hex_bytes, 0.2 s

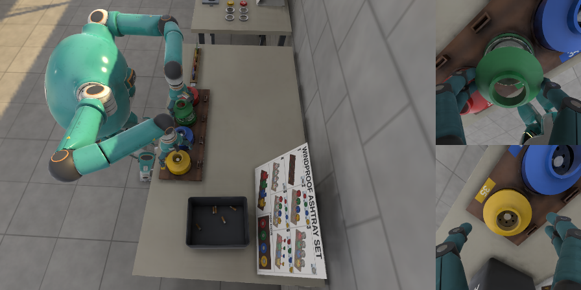R -185 880 429, 1 100 1, 76 -1 65, 118, tips 0 -68 146, 12 67 146, -12 67 146. L -183 897 690, -1 100 0, -68 0 -73, 95, tips 0 58 146, 12 -54 147, -12 -54 147. Base. Camera 992, -1 88 47, 100 1 0

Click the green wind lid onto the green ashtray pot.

8008008008008008000FC8008008008008008008008008008AE7ED8688187FD7FE5C9800800800800800800800800800800800800
